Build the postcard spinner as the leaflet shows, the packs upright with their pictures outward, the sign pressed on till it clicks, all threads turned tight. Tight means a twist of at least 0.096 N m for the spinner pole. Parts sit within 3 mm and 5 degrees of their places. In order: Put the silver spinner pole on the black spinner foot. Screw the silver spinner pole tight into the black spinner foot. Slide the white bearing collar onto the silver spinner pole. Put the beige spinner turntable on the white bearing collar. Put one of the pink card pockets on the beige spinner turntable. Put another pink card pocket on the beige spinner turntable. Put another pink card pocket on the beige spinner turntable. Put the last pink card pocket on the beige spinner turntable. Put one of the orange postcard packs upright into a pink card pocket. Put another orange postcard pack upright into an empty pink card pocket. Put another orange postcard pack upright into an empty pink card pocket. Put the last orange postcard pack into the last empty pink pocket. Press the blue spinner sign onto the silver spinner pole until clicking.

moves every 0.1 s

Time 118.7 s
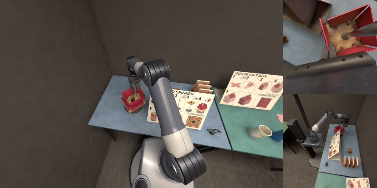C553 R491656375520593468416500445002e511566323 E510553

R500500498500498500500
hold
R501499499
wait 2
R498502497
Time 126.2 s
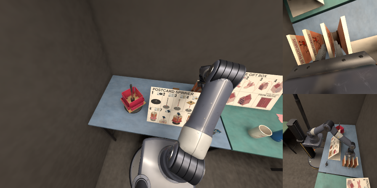C553 R629666378536593493483500401028e575564319 E510553

hold
R499499499500500500479
hold
hold
hold
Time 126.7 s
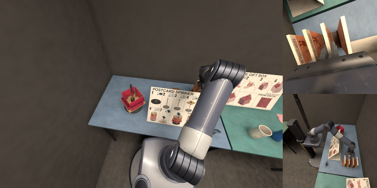C553 R629666378536593493483499401010e575564319 E510553

hold
hold
R500494499500500500497
R500483499500500500497
R498474499501500500497
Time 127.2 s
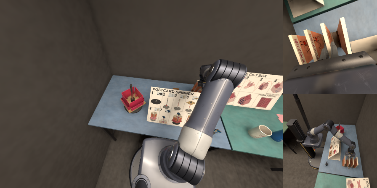C553 R629663378536593493483499401010e575563318 E510553

R494470500501498500500
R483471500501496501500
R467475502503493501500
R455477503503491501500
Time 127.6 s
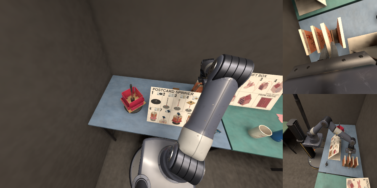C553 R621651379535594498489502401010e569554312 E510553

R451478502502490501500
R450480502502490501500
R450481501501490500500
R450482500500491500500
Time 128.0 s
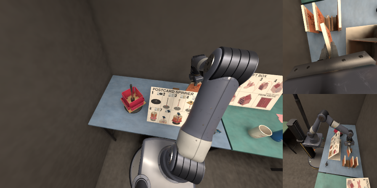C553 R600642380535594506504504400010e557545306 E510553

R449482501500491500500
R450482500500491500500
R450483500500491500500
R450484499499492499500
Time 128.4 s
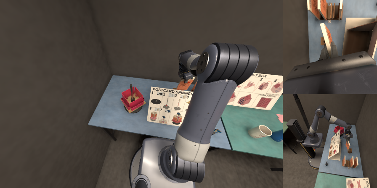C553 R578635380534593510518504402010e547539300 E510553

R449485499499492499500
R449485498499492499500
R449485497498492499500
R449486497498492499500
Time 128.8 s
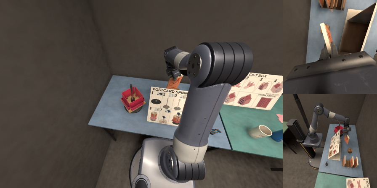C553 R555629380535593512530501404010e539537296 E510553

R450487497499493500500
R450488495498493500500
R449488493498493499500
R450489492498494499500
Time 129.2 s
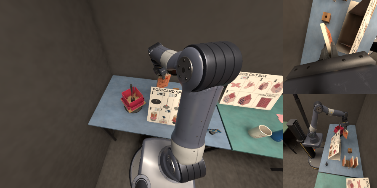C553 R533623378535593514540498408010e531536293 E510553

R449489490498494500500
R451490487498494500500
R452490483499494500500
R453490478499495500500
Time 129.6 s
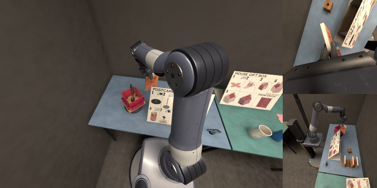C553 R511619372534593514548496412010e524536291 E510553

R457491473499496500500
R461493467499496500500
R468496460500496500500
R475507459501497501500
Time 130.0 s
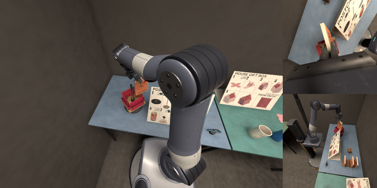C553 R494616358534593516553495416010e520533283 E510553

R483522464501497502500
R490533474502498502500
R496536485
R499530493501500501500
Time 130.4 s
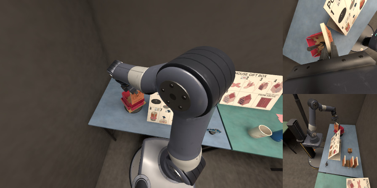C553 R488629347532593519556498417010e519533280 E510553

R500520498501500501500
R500512499501500501500
R501508500501500501500
R501505500
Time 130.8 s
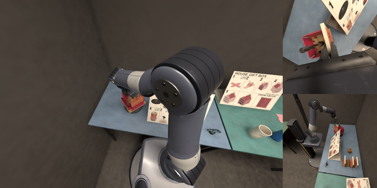C553 R488635347531593521556500417010e517534282 E510553

hold
hold
hold
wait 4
R503499500
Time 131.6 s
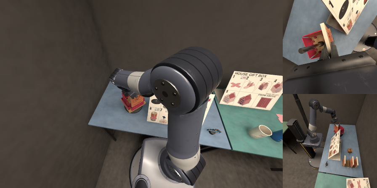C553 R488636347531593521556500417010e517534282 E510553

hold
hold
hold
R499502501
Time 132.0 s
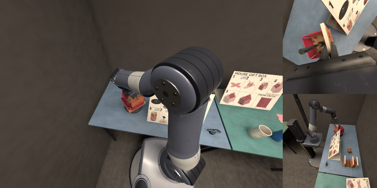C553 R488636347531593521556500417010e517534282 E510553

R497505503
R498508502
R500509501
R501511499
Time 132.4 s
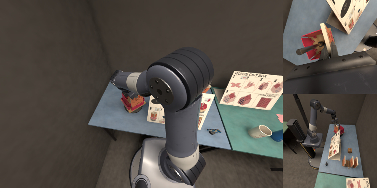C553 R487640348531593521556500417010e515535284 E510553

R501513499
R501514499
R501513500
R501512499
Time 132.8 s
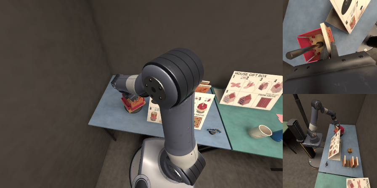C553 R487647348531593521556500417010e513537287 E510553

R501510499
R501506499
hold
hold
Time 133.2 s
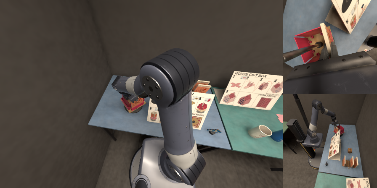C553 R487649348531593521556500417010e512538288 E510553

R501499500500500500518
hold
hold
hold
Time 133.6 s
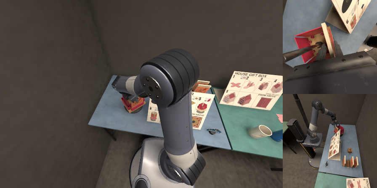C553 R487649348531593521556500417028e512538288 E510553

R500498499
R498490497
R495480495
R493474493500500501500
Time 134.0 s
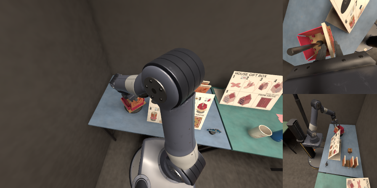C553 R486645347531593521556500417028e513536286 E510553

R496472494501500502500
R512473501502499507500
R528476508504498512500
R540477511505498513500
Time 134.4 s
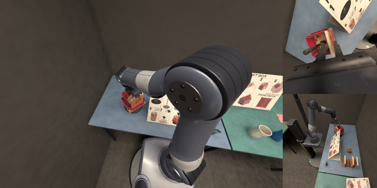C553 R492632348518595525556511418028e522531277 E510553

R543478512505499512500
R545480513505501511500
R546481514504502509500
R548484514504503507500
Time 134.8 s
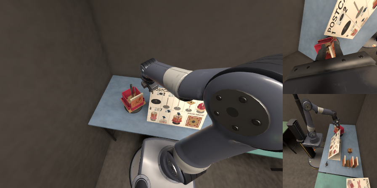C553 R511624354504595531553525419028e535527267 E510553

R549486515504504506500
R550489515503505505500
R550491515502506503500
R550494515501507502500
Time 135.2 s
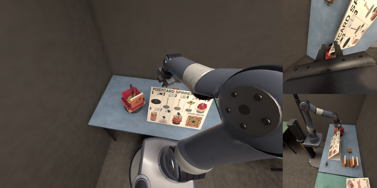C553 R533619361499594535544532416028e539527264 E510553

R551498515501507501500
R551502516501508501500
R551505516500509500500
R551508516499509499500
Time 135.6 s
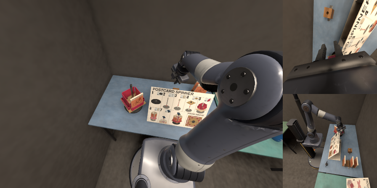C553 R555621368502594535533533411028e542528271 E510553

R550511516499509498500
R550514517498510497500
R549516517497511497500
R548518516497511496500
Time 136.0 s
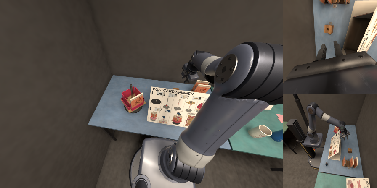C553 R576627376510595531520528406028e548531283 E510553

R548520515496511496500
R547521515495511495500
R547522516495511494500
R547523516494511494500
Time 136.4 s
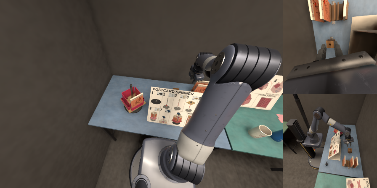C553 R597637382521595521506520402028e557539298 E510553

R546522515493511494500
R546522514492511493500
R545521514492511493500
R541518512492510494500
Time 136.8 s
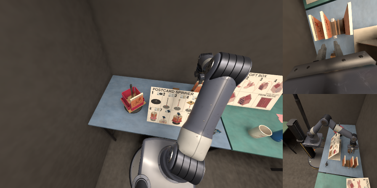C553 R617647389532595505491508401028e566553313 E510553

R535515509492509494500
R523510505494506495500
R513507502496504497500
R505502500
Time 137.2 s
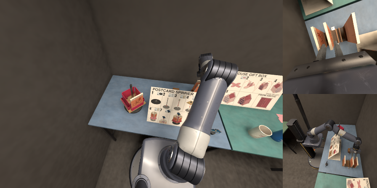C553 R626651391537593494483500401028e572565322 E510553

hold
R500499499
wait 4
R498499499
hold
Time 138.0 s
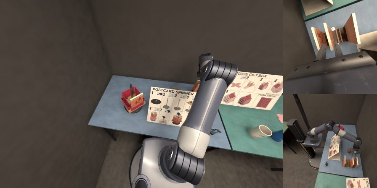C553 R626651391537593494483500401028e572566322 E510553

hold
hold
R503510499
R506520499
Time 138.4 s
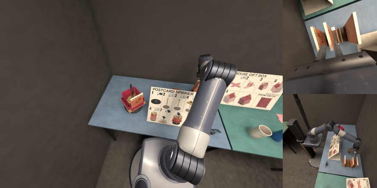C553 R626654391537593494483500401028e572567322 E510553

R509525498
R509523497
R509521497
R507516498
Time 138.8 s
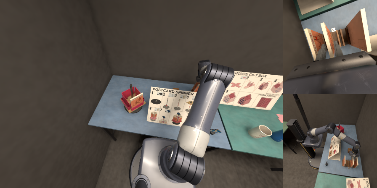C553 R630664390537593494483500401028e575572324 E510553

R504509499
hold
hold
hold
R499499499500500500480
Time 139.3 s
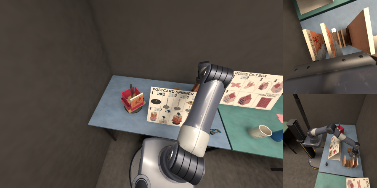C553 R631665390537593494483500401028e576573325 E510553

hold
hold
hold
hold
hold
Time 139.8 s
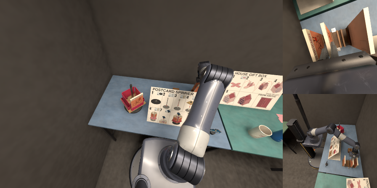C553 R630665390537593494483500401010e576573325 E510553

R500494499500500500497
R500483499500500500497
R499474499500501500497
R498472499500503500497
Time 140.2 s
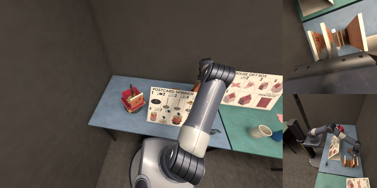C553 R630658390537593493482500402010e575571324 E510553

R490475497500507499500
R478480495500512499500
R468483494500516499500
R464484494500518500500
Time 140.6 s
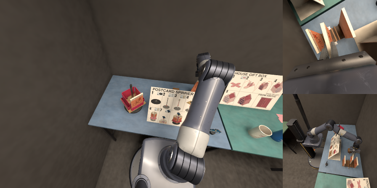C553 R620650389536592486463500407010e570566323 E510553

R462484495500518500500
R460485495500518500500
R458485496501519500500
R458486496501519500500
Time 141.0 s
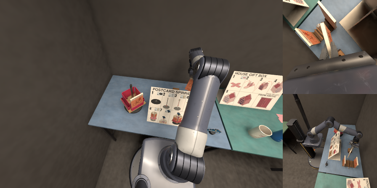C553 R603643387531592477439501421010e563562323 E510553

R458485496500518500500
R456485497500518500500
R456485498501518501500
R456486498501519501500
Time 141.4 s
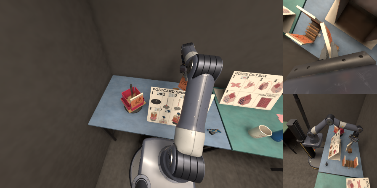C553 R584637386524593470420501440010e555560323 E510553

R456486498500519501500
R455486498500518501500
R454486499501518501500
R453486499501518501500
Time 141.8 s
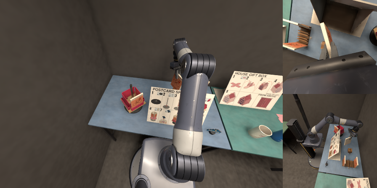C553 R564631386514593465407501464010e549559323 E510553

R453486499500519501500
R453487499500519501500
R453488500500518501500
R451487500501518501500
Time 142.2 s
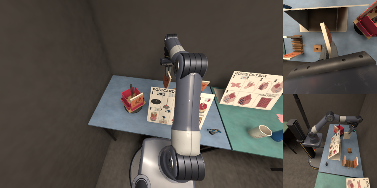C553 R545627386505593463401500488010e542558323 E510553

R451488500501518501500
R451488500500518502500
R450489501500519502500
R448489501500519501500
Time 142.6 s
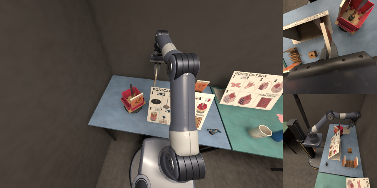C553 R520621387492593464402499519010e535559323 E510553

R447490500500518501500
R447492500500518501500
R447494500500519501500
R447495499500518501500
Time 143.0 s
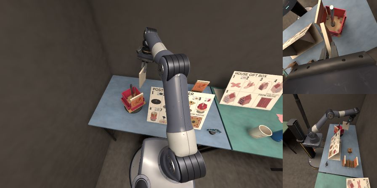C553 R497618387482593467411499545010e527560323 E510553

R448498497500518501500
R448502496500518501500
R452511493499518501500
R456521488499518501500
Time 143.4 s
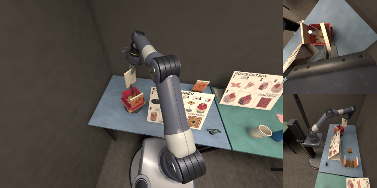C553 R475622385474592472426499567010e519560322 E510553

R469528486499517500500
R485531486500515500500
R497528489500511500500
R501518493500507500500
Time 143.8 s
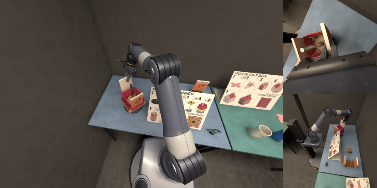C553 R468635380469592477441500580010e517556318 E510553

R501510496500504500500
hold
hold
hold
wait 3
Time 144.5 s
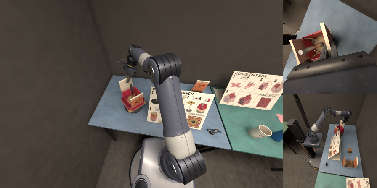C553 R468636380469592478442500582010e517556317 E510553

hold
R502499499
hold
R502498499
hold
